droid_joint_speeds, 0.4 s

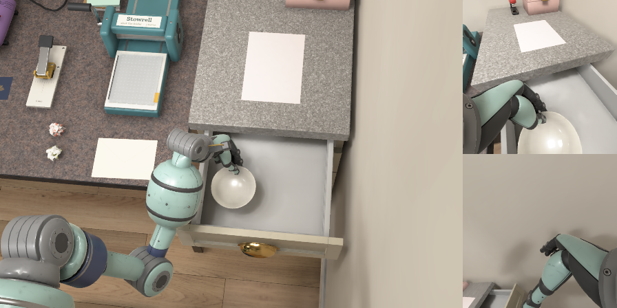R joints 61 40 -22 136 69 -84 100, 447 -74 475, 6 86 -51, 100 -8 -1, 96, tips 15 -12 123, 21 106 124, 4 106 125, -13 107 122. L joints 22 2 60 122 -8 -109 35, 364 542 104, 42 -33 -85, 0 -93 37, 0, tips 16 -42 124, 25 -52 125, 6 -53 124, -10 -41 58. Torso joints 368. Camera 501 -22 1455, -10 40 -91, 99 11 -6

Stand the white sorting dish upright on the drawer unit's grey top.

[0.00, 0.00, 0.00, 0.00, 0.00, 0.00, 0.00, 0.00, 0.000, 0.000, 0.000, 0.000, 0.000, 0.000, 0.000, 0.000, 0.000, 0.000, 0.000, 0.000, 0.05, 0.02, -0.03, -0.03, -0.08, 0.00, 0.07, 1.00, 0.000, 0.000, 0.000, 0.000, 0.000, 0.000, 0.000, 0.000, 0.000, 0.000, -0.001, -0.003, 0.000]
